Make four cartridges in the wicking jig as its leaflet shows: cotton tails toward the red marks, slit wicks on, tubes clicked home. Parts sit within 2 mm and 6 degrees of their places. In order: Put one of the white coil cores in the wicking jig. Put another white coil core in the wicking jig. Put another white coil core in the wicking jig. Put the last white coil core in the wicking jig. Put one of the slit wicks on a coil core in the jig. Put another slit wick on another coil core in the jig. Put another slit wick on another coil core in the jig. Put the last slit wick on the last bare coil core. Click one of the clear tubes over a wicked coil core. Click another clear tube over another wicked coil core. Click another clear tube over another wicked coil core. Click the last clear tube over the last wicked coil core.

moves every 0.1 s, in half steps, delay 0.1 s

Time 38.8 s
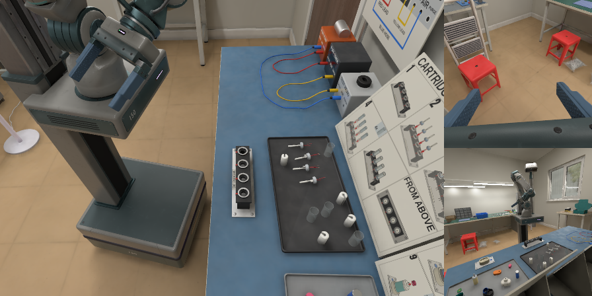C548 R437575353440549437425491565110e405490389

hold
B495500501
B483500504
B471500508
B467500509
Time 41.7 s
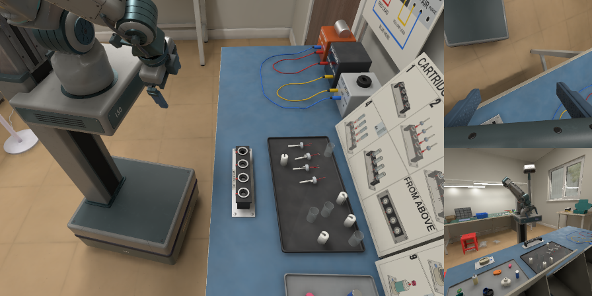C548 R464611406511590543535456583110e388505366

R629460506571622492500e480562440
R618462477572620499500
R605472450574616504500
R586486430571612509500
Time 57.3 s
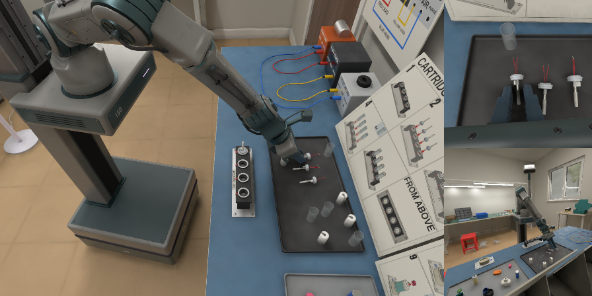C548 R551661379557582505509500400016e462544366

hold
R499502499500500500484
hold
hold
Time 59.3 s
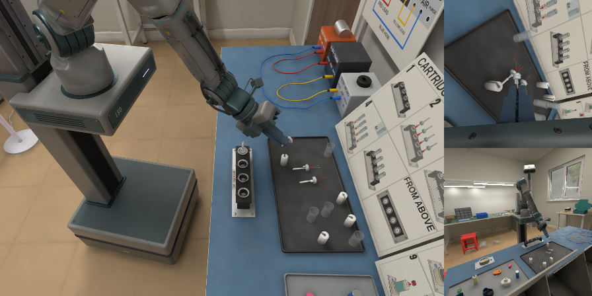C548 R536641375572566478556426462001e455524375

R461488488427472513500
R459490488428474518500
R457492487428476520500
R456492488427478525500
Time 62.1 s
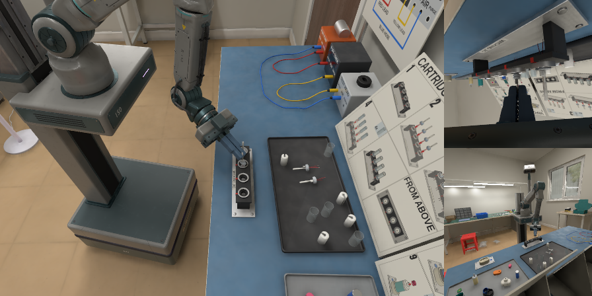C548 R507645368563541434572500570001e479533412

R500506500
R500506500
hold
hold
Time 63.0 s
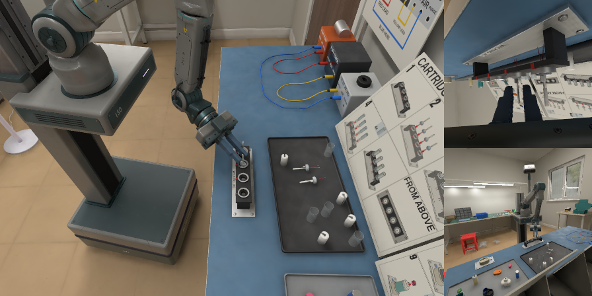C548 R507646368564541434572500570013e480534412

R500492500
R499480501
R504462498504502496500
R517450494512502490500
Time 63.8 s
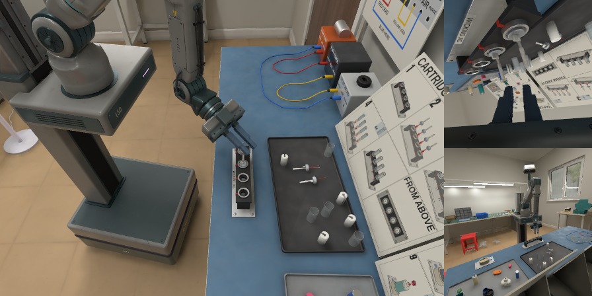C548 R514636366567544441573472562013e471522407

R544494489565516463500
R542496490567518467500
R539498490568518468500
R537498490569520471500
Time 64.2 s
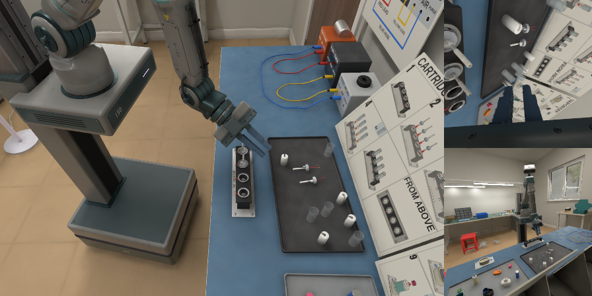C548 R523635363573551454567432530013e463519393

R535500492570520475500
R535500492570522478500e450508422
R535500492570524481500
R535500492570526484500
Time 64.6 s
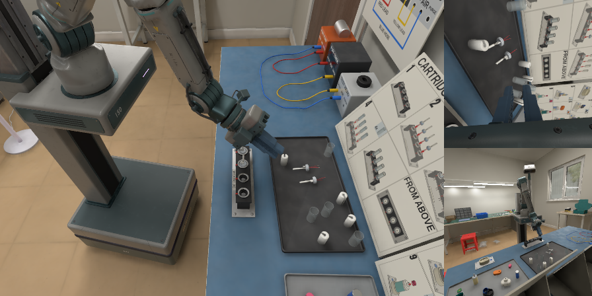C548 R530635362576557468554418482013e454519378

R535504492570526490503
R535506492571528492500
R537510490569530494500
R537514490569532497500
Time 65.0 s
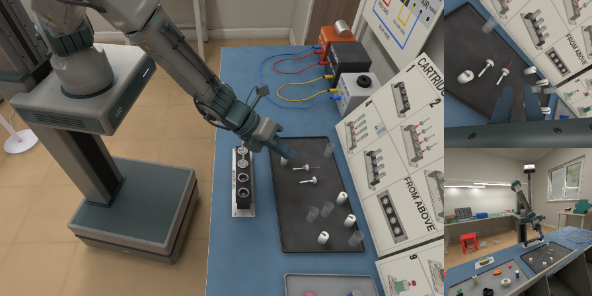C548 R537636360575564482539435435016e445525365

R534522491569534499500
R532528492568536504500
R528538494564534505500
R523542497557532507500
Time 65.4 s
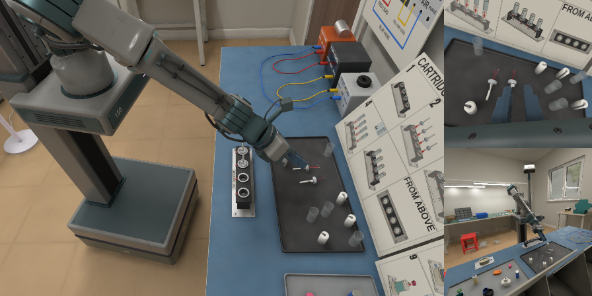C548 R544641358572569496519475405016e442535355

R511544497541524506500
R506534500521514504500
R503522500
R500510500
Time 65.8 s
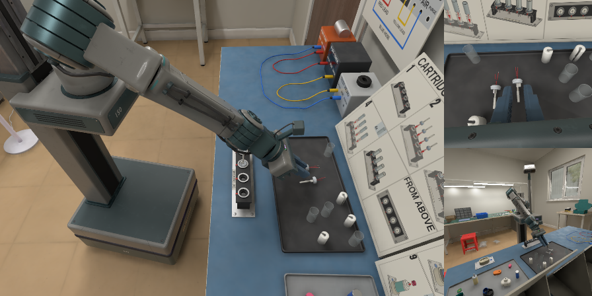C548 R547649358569572503504500400016e443544351

R500502500500500500500
hold
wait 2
R507518501
R514536502
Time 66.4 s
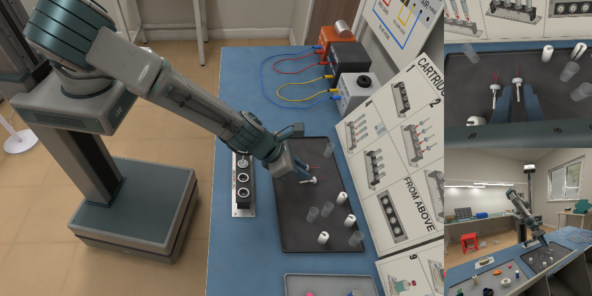C548 R547650358569572503504500400016e444545350

R517552502
R513550501500502500500
R507538501
R501522501
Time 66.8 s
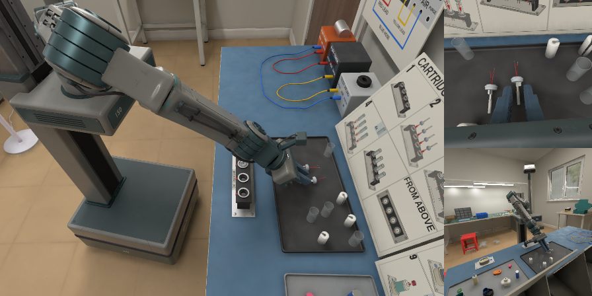C548 R550659358569572503504500400016e447553349

R500508500
hold
hold
R500502500500500500484
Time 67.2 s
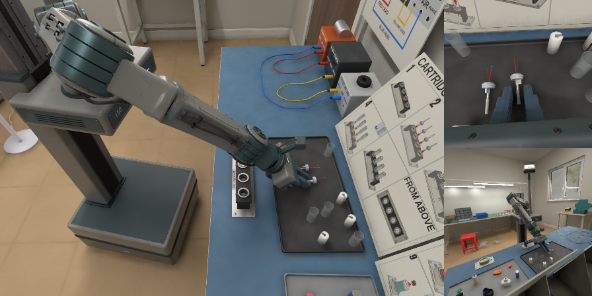C548 R550661358570572503504500400016e448556349

hold
hold
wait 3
R500486500
R500470500497496500500
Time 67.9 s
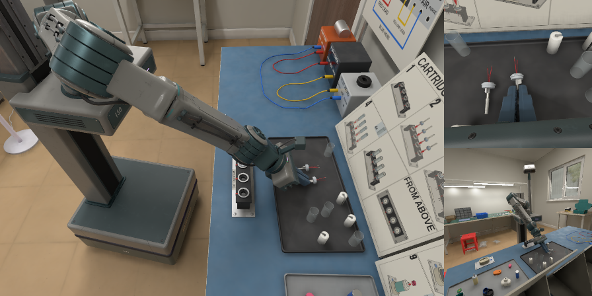C548 R550661358570572503504500400003e447556349

R494454500486482498500
R483452500473464497500
R477458498464448494500
R474466498459442491500
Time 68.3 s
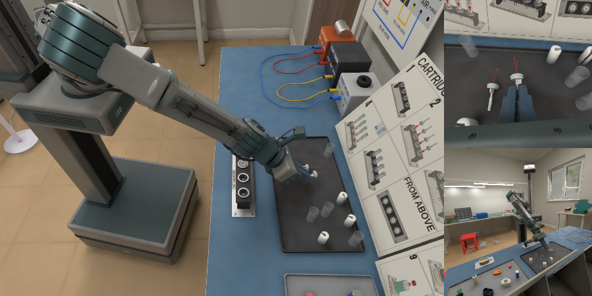C548 R549655358570571504512494401003e445550349

R472476498456440488500
R472478498454438487500
R473482499454438487500
R474482498456440486500
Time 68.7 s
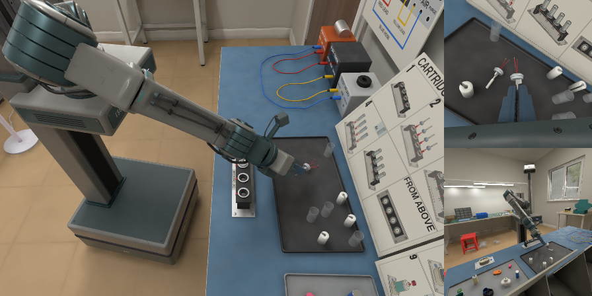C548 R543648358571569513552461424003e436548345

R473484499456440483500
R474486498454440481500
R474488498456442480500
R476488499457442479500
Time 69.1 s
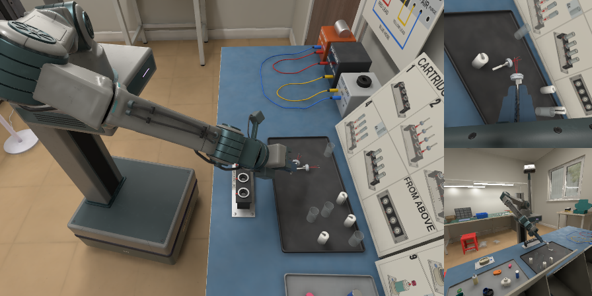C548 R538645358571567521569438462003e426552339

R473488499457442479500e440558471
R473488499456442477500
R473490499457442476500
R473490499458442474500
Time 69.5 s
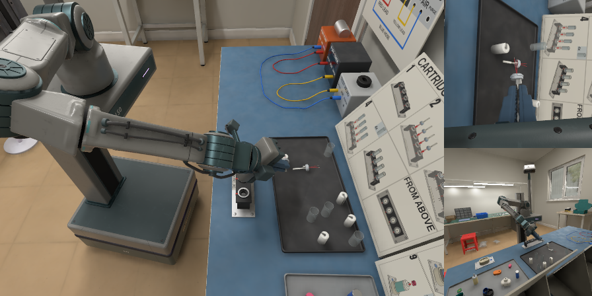C548 R532642357570564531562424519003e414562334

R473490497458444471500
R473488497458444469500
R472488498458444469500
R472490498458444469500
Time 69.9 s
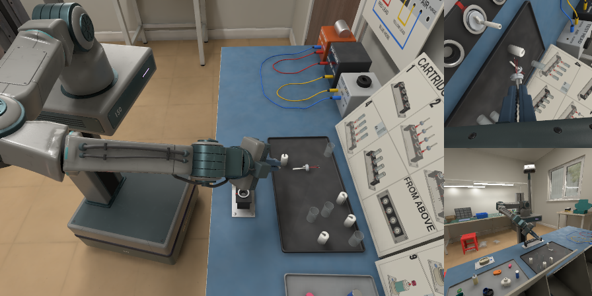C548 R527640357568561541530427561003e403577331

R470490499459444467500
R470490499459444464500
R469488498461444463500
R466488498462446461500e478560509
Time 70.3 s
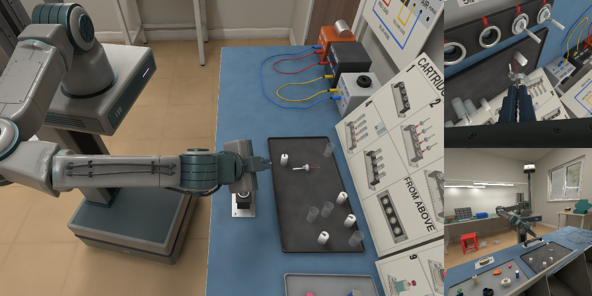C548 R521638357564559550485447583003e397589331

R463490498464446460500
R462492497464448460500
R462492497468452461500e483514503
R463494498474458467500e482506502
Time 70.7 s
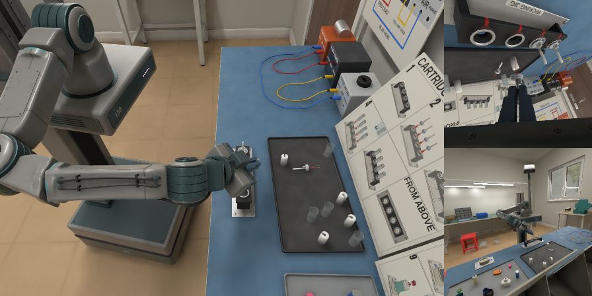C548 R513636356559556558442479579003e392600333

R469500498482472478500
R477506498491486489500
hold
R496504499
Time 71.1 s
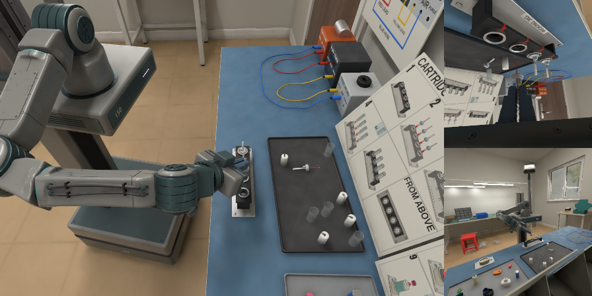C548 R507636356555554563425500566003e388602334

hold
hold
R499500504
R499502507
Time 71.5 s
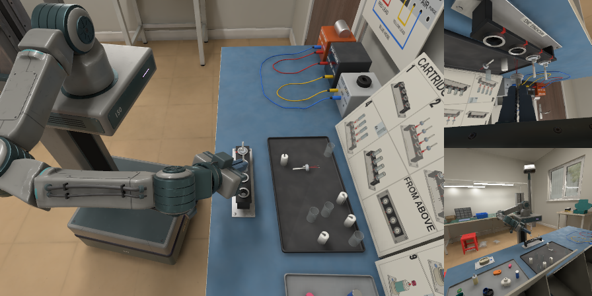C548 R506636356555554563425500566003e388602334

R499510507
R500520503e501494499
R500528500e503488497
R501530499
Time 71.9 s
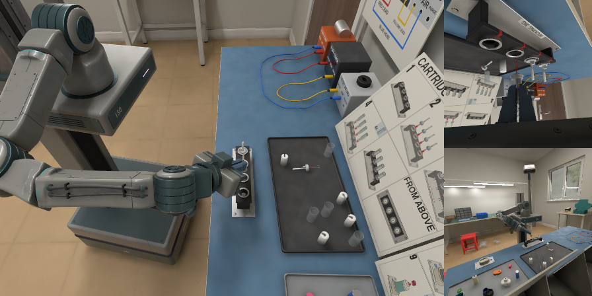C548 R506638357555554563425500566003e387602334

R500530500
R500528500
R500520500
R500514500e503492497
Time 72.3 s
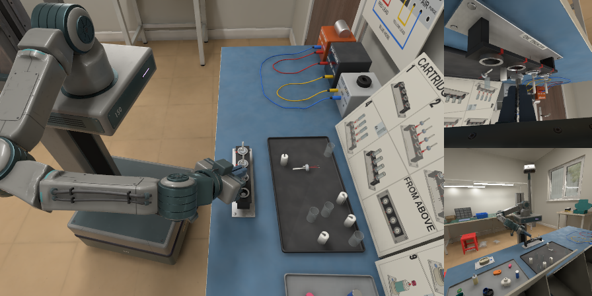C548 R506644357555554563424500566003e388603334

R500510500e505480494
R500508500e504484496
R500506500
R500506500
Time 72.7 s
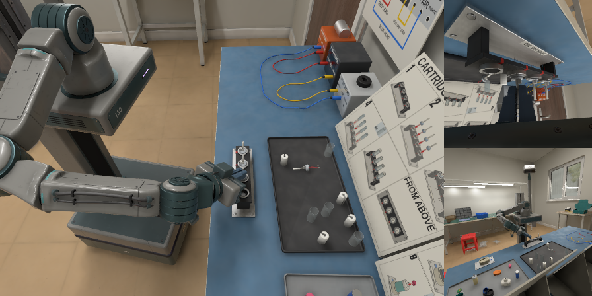C548 R506647357555554563424500566003e388601334

hold
hold
R500502500499500501510
hold
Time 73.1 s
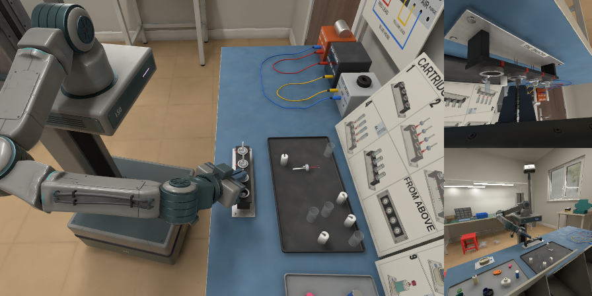C548 R506647357555554563425500566003e388601334

hold
R500498500
R500496500
R500484500
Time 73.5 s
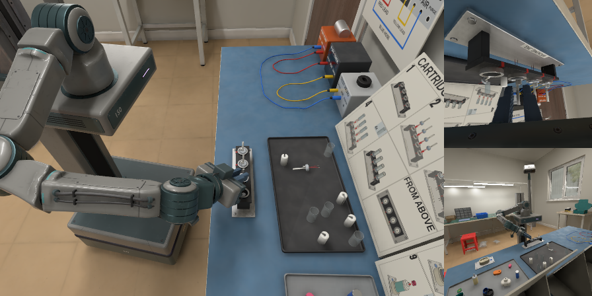C548 R506648357555555563425500566013e388600334

R501470501501500501500
R513458507503498511500
R527460515504496528500
R540478522503494549500
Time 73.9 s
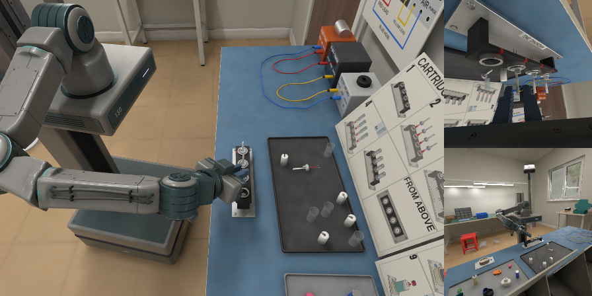C548 R507642357553556564424497565013e390596333

R543500524499494568500e640410503
R542512523491498577500
R540516519479504574500
R539516514465510569500
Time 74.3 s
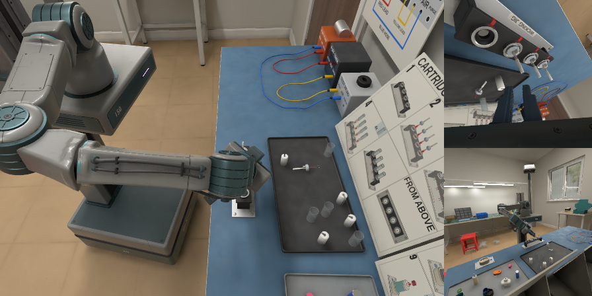C548 R514640361528570565428470563013e416578333

R538514509454516561503e633428563
R544514509445524547500
R548516507439530530500
R558514508435536507500
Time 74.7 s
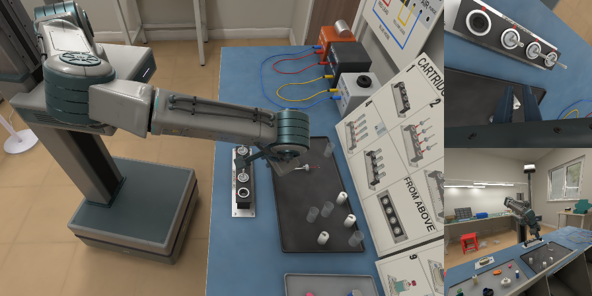C548 R523644363493592539456462581013e443563345

R565514509439542486500e550432558
R575514513455544463500e524446539
R583512518474544446500
R583512523497538442500
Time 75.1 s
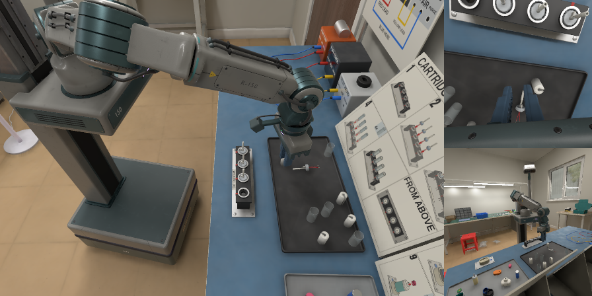C548 R536646364504600500481501598016e455550356

R577512529514528447500
R557514521516516466500
R534516513509508481500
R517510508
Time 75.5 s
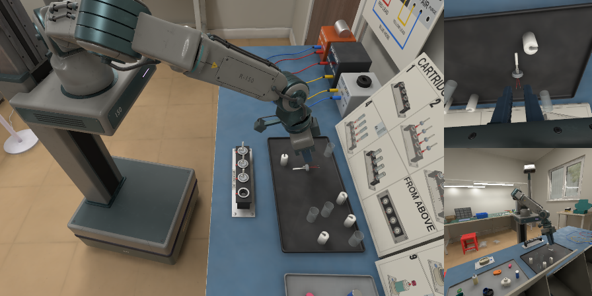C548 R552649369536593497503502600016e456548358

hold
hold
hold
hold
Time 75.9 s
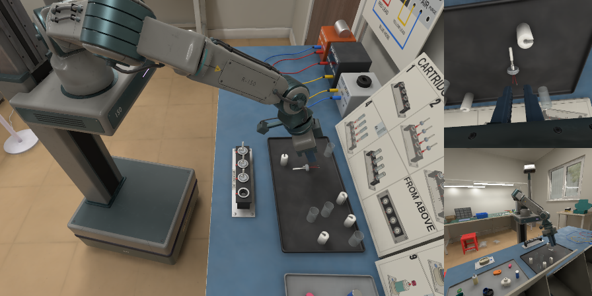C548 R554650369539592498505500600016e457549359

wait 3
R489508497
R477520495e490506488
R469534492
R467542491
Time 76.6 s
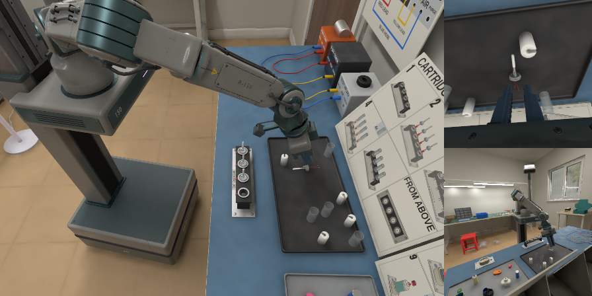C548 R552652369539592498505500600016e456549358

R476542494
R489536497
R499526501
R500516500
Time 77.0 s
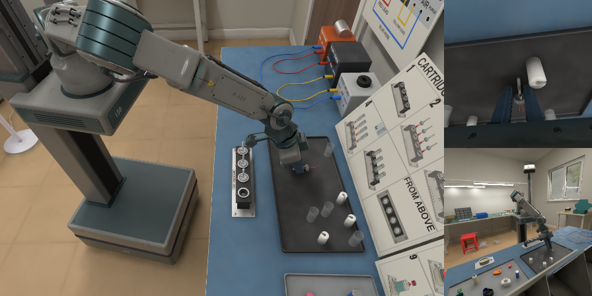C548 R547661368539592498504500600016e456552356

R500506500500502500500
hold
hold
R500502500501500501484
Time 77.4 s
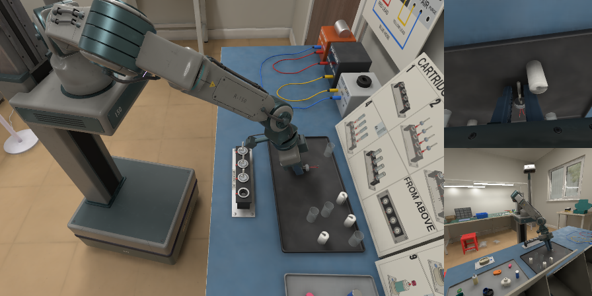C548 R547662368539592498505500600016e457552357

hold
hold
hold
hold
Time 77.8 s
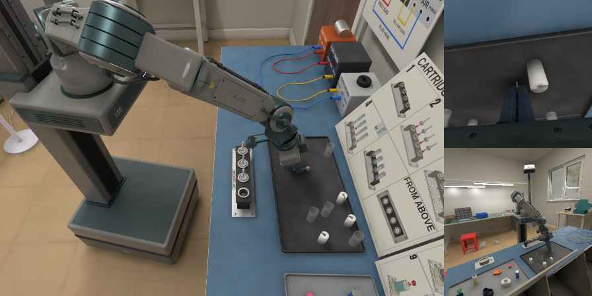C548 R547662368539592498506500600001e456553357

R499504501
R500504503
hold
hold
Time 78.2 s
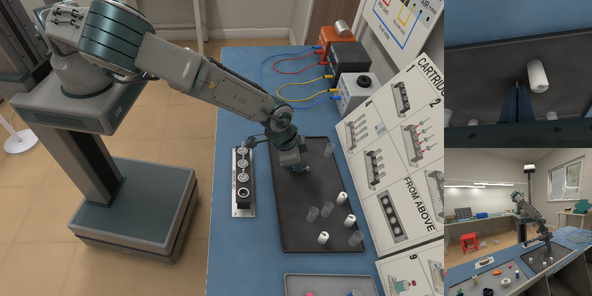C548 R547662368539592498506500600001e456552357

R499488504500498500500
R497470503500502503500
R494442497502516510500
R487428493503534520500e495456517
